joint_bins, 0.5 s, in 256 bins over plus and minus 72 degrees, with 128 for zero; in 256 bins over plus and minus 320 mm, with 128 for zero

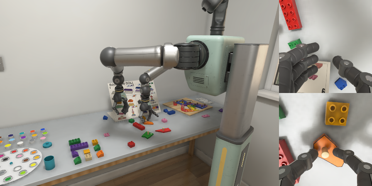R joints 81 -4 -116 74 -67 -3 -93, 473 41 29, -1 -7 -100, -12 -99 7, 24, tips 0 -22 145, 23 103 129, 0 20 147, -23 99 132. L joints 88 35 -107 86 -69 2 36, 561 207 111, -2 -7 -100, 26 96 -7, 24, tips 0 22 145, 23 -20 146, 0 -20 147, -23 -20 147. Torso joints 783. Base. Camera -341 912 608, 68 -67 -30, -69 -72 3

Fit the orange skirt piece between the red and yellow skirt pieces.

128 128 128 128 128 128 128 20 128 131 128 128 128 128 128 125 128 128 128 129 128 128 128 128 128 128 128 49 128 128 128 128 128 128 128 128 128 128 128 128 128 128 128 128
